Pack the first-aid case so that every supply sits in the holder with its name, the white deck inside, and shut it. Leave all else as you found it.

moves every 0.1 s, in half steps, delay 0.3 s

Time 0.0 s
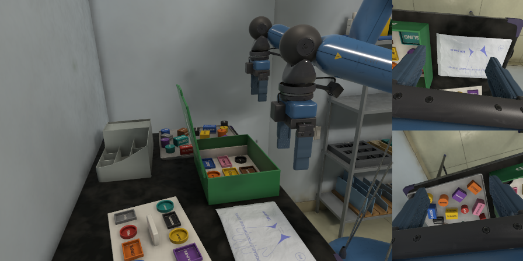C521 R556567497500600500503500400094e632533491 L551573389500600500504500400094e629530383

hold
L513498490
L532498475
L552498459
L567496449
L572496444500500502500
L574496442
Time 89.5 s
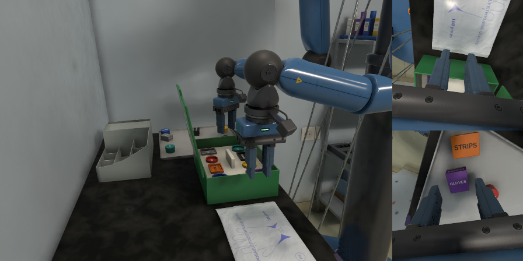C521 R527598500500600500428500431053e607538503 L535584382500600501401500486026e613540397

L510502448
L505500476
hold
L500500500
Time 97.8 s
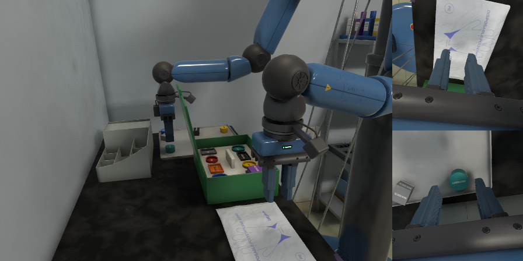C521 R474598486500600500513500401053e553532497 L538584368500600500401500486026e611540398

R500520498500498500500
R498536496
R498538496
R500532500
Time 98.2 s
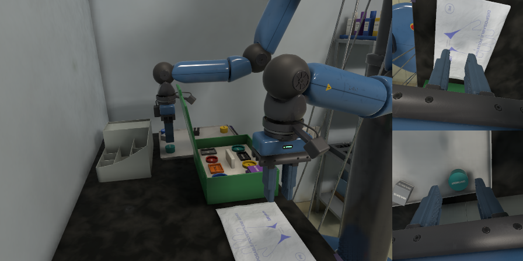C521 R474599485500600500513500401053e553532497 L538584368500600500401500486026e611540398

R502524500
R502514500
hold
R500500500
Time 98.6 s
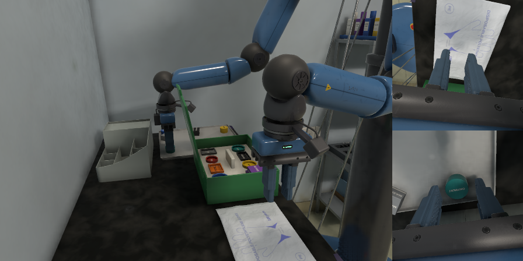C521 R474607485500600500514500401053e551531496 L538584368500600500401500486026e611540398

R500500500502500500480
hold
hold
hold
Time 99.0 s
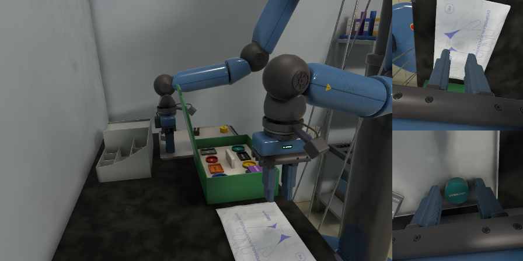C521 R474608485500600500514500401053e551531496 L538584368500600500401500486026e611540398

hold
hold
R500494500
R504470500
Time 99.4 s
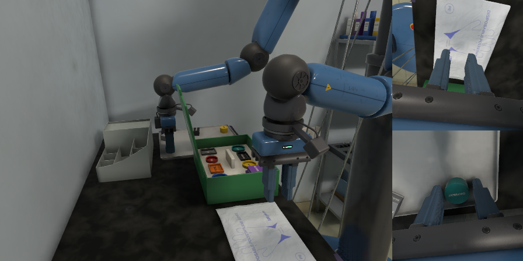C521 R474608485500600501514501401035e551531496 L538584368500600500401500486026e611540398

R514444499
R536428494
R560424491
R582440488
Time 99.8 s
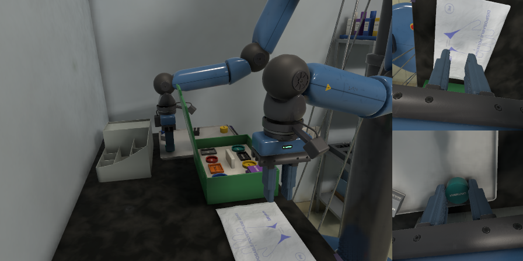C521 R475602485500600501514501401035e554532497 L538584368500600500401500486026e611540398

R595458486
R603476484
R605488479
R605496473
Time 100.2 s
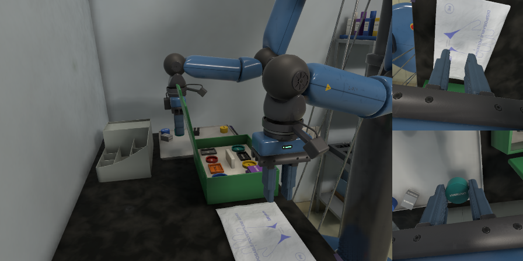C521 R492588482499600501514501401035e570538498 L538584368500600500401500486026e611540398

R603500466
R594502452
R585504440
R571510433
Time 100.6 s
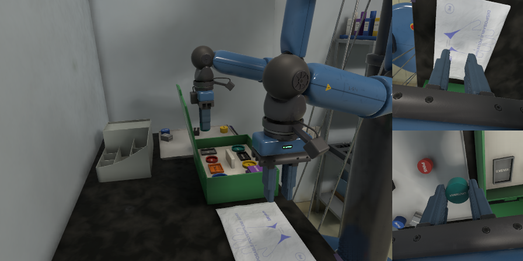C521 R512586478499600501514501401035e590540502 L538584368500600500401500486026e611540398

R557516435498500498500
R532528461
R511538485
R502526496
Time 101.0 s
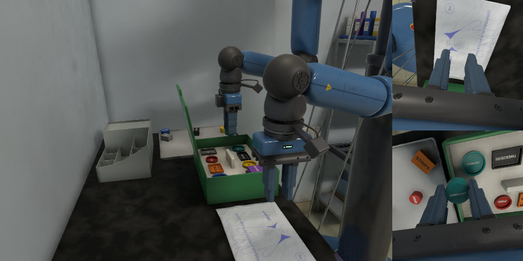C521 R532588464499600501514501401035e598540507 L538584368500600500401500486026e611540398

R500508500
hold
R500500500
hold
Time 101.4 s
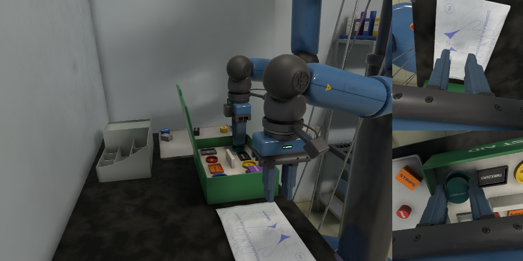C521 R533594462500600501514501401035e598540508 L538584368500600500401500486026e611540398

R500508498
R498514498
R498516498
R500516500
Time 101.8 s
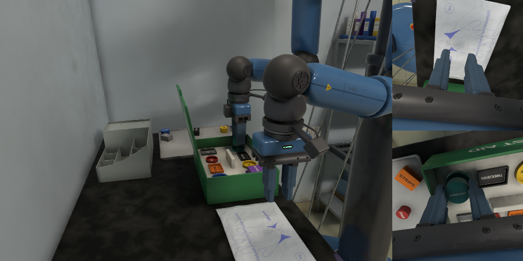C521 R533595462500600500514500401035e598540508 L538584368500600500401500486026e611540398

R502512500
R500508500
R500504500
hold
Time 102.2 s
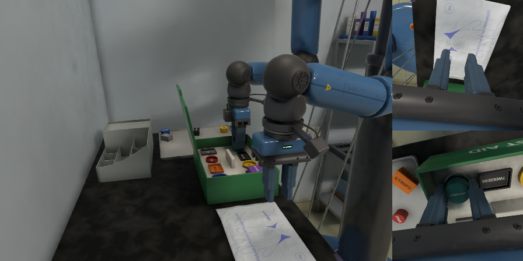C521 R533598462500600500514500401035e598540508 L538584368500600500401500486026e611540398

hold
R500500500500500500506
hold
hold
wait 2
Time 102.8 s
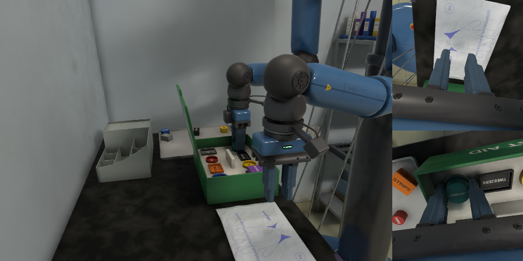C521 R533598462500600500514500401035e598540508 L538584368500600500401500486026e611540398

hold
R500484500
R500458500
R493448512
R478456537
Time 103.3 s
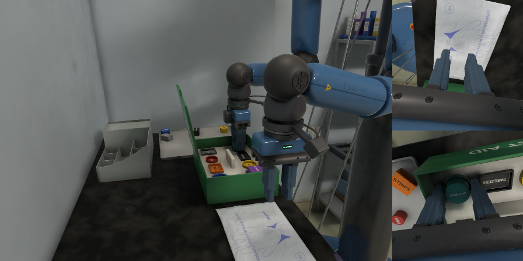C521 R533597462500600500514500401041e598540508 L538584368500600500401500486026e611540398

R463472560500500500506
R453488576
R448498584
R446504586
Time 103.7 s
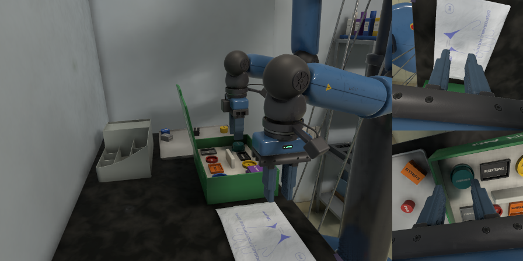C521 R529588467500600500514500401041e598540506 L538584368500600500401500486026e611540398

R448514584
R451528580
R461540562
R476548537
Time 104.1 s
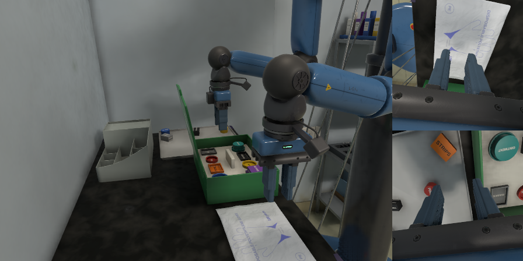C521 R516589488500600499514499401047e594540503 L538584368500600500401500486026e611540398

R489540519500500502500
hold
hold
hold
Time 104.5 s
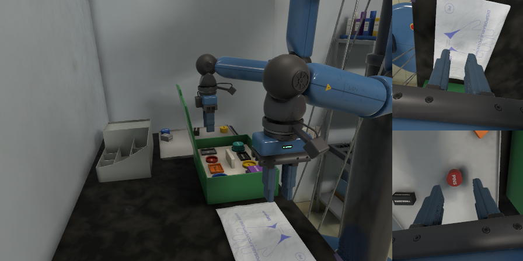C521 R510597497500600500514499401047e590540502 L538584368500600500401500486026e611540398

R500500500
R500512500502500500500
R500530500
R500538500
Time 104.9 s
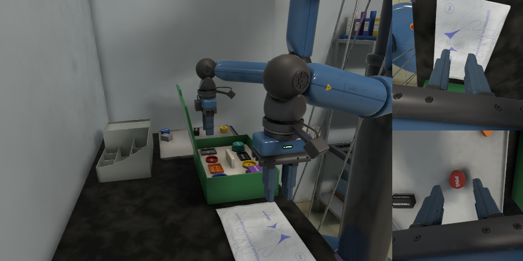C521 R510598497500600499514499401047e590540502 L538584368500600500401500486026e611540398

R500536502
R500528502
R500518500
R500508500
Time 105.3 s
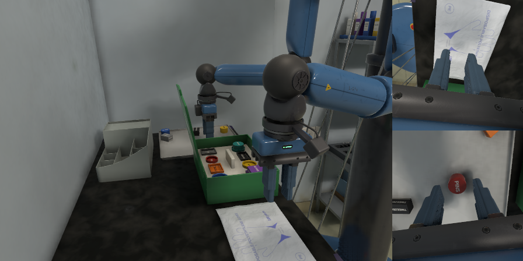C521 R510604497500600500514500401047e589540502 L538584368500600500401500486026e611540398

R500502500
hold
R500500500500500500480
hold
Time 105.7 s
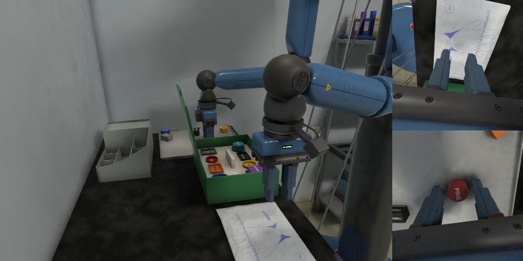C521 R510608497500600500514500401047e589540502 L538584368500600500401500486026e611540398

hold
hold
hold
hold
R502494498
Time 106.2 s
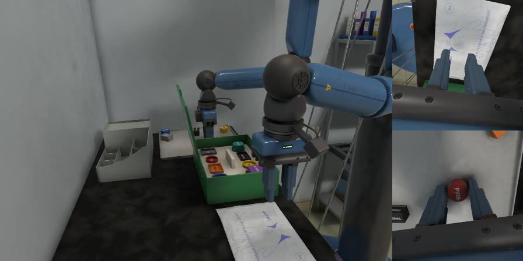C521 R510608497500600500514500401029e589540502 L538584368500600500401500486026e611540398

R502470496
R500444490
R499428470
R500424448
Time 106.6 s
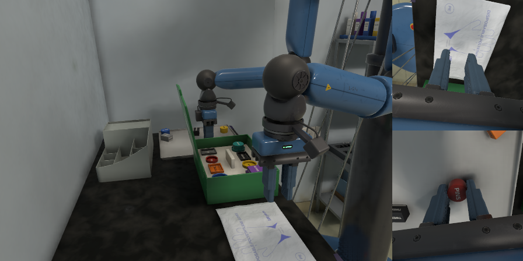C521 R510603497499600500514500401029e590540502 L538584368500600500401500486026e611540398

R499438426
R498458410
R498478402
R498492398
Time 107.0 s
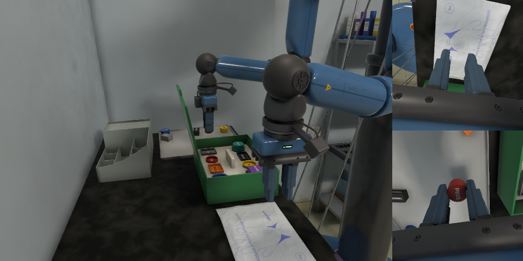C521 R510590486499600501514501401029e588540502 L538584368500600500401500486026e611540398

R498500396
R498506396
R498514404
R498520418
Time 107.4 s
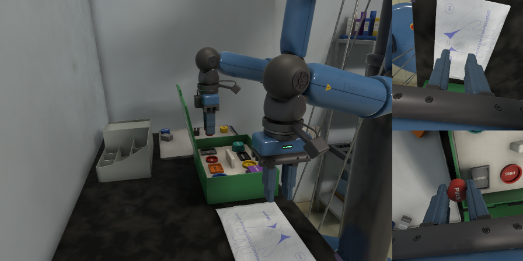C521 R510587464499600501514501401029e581539498 L538584368500600500401500486026e611540398

R499528442
R499530466
R499520484
hold
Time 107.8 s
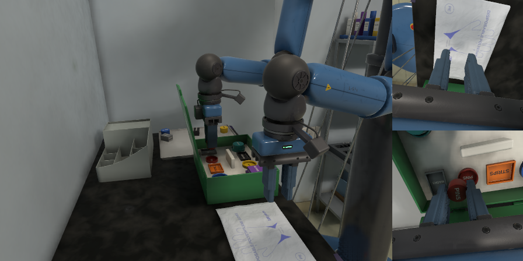C521 R510591446500600501514501401029e575538492 L538584368500600500401500486026e611540398

hold
hold
R500506502
R500512502
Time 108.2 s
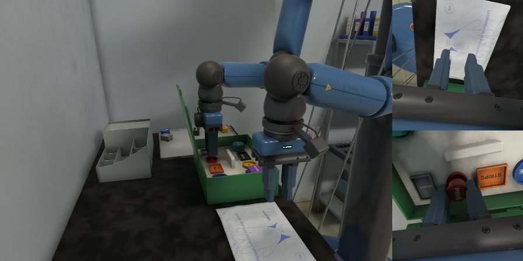C521 R510594444500600500514500401029e575538491 L538584368500600500401500486026e611540398

R500516502500502498500
R500516500
R500512500
R500508500
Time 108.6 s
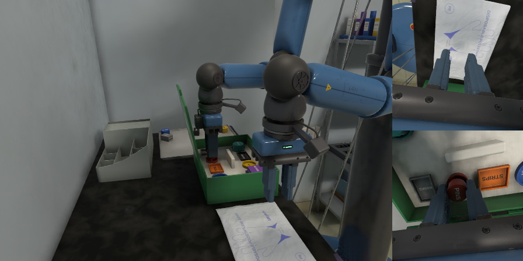C521 R510596444500600500514500401029e575538491 L538584368500600500401500486026e611540398

hold
hold
hold
R500500500500500502506
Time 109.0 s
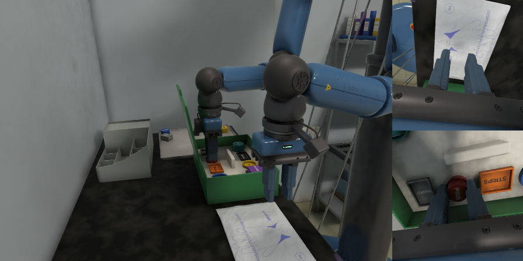C521 R510598444500600500513500401029e574538491 L538584368500600500401500486026e611540398

hold
hold
hold
hold
hold
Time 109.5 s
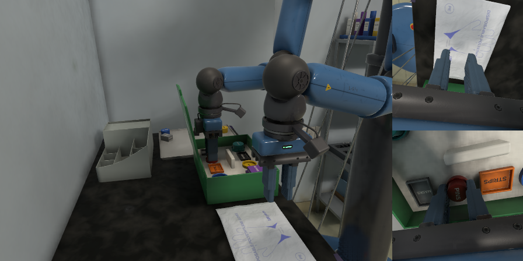C521 R510598444500600500513500401035e575538491 L538584368500600500401500486026e611540398

R500484500
R500456500
R499450524
R493468564500504500500
R490486593500506498524
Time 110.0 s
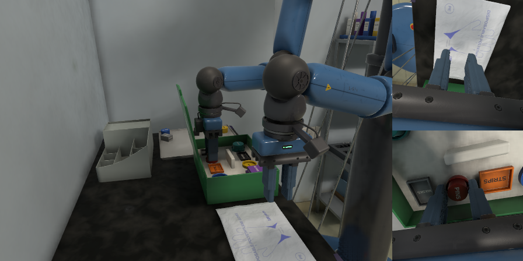C521 R510596444500600500513500401035e575538491 L538584368500600500401500486026e611540398

R488494603500506498500
R488498603500506500500
R488500603500508502500
R488500603502508500500
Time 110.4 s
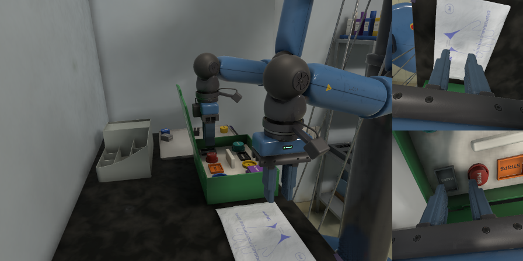C521 R507589462500600500510500400035e579539497 L538584368500600500401500486026e611540398

R488500603502506500500
R488502603502506500500
R488502603502506500500
R486504603502506502500
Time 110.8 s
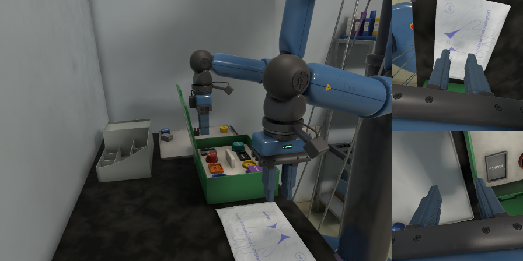C521 R505589482500600499505499400059e582540501 L538584368500600500401500486026e611540398

R486506603500508502500
R488512601500508500500
R488520599502506500500
R490530583502506500500
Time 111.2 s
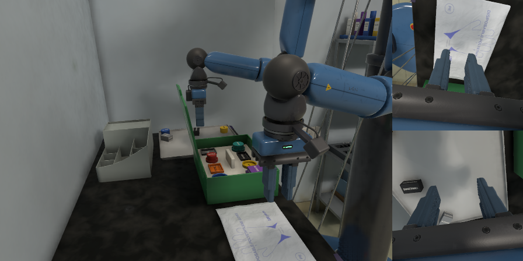C521 R502590505499600499500499400059e581539503 L538584368500600500401500486026e611540398

R492538554
R495532530502502500500
R499516512
hold
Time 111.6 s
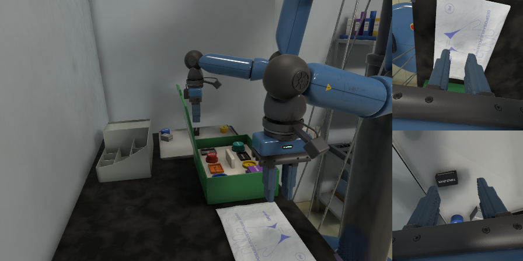C521 R499595524500600499495499400059e577539506 L538584368500600500401500486026e611540398

hold
hold
R500518500
R500538498502500500500
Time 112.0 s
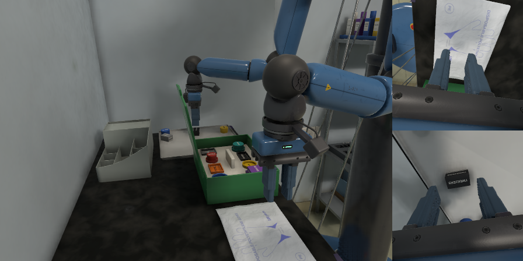C521 R499598526500600500494500400059e576539506 L538584368500600500401500486026e611540398

R500540498
R500532500
R500520500
R500512500
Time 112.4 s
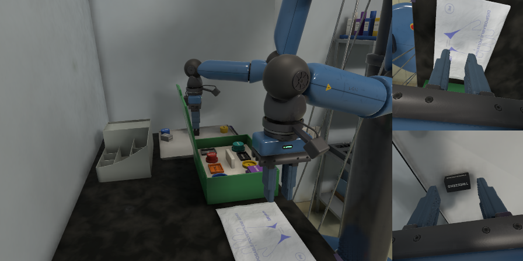C521 R499604526500600500494500400059e576539506 L538584368500600500401500486026e611540398

R500506500
hold
hold
R500498500500500500480
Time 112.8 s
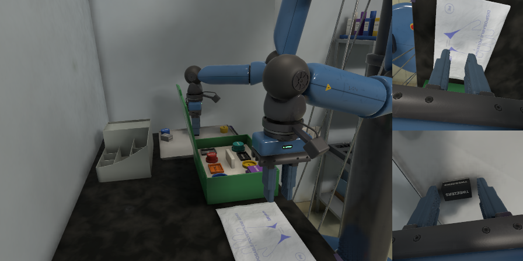C521 R499608526500600500494500400059e575539506 L538584368500600500401500486026e611540398

hold
hold
hold
hold
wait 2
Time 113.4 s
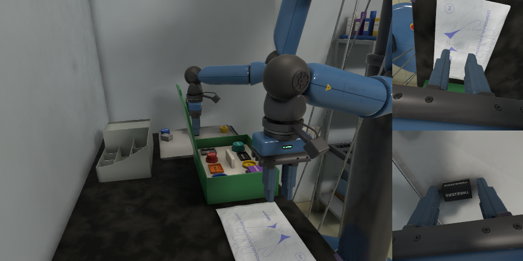C521 R499608526500600500494500400048e575539506 L538584368500600500401500486026e611540398

hold
R502486498
R504458494500498500500
R509438482500496500500
R516428461500496500500
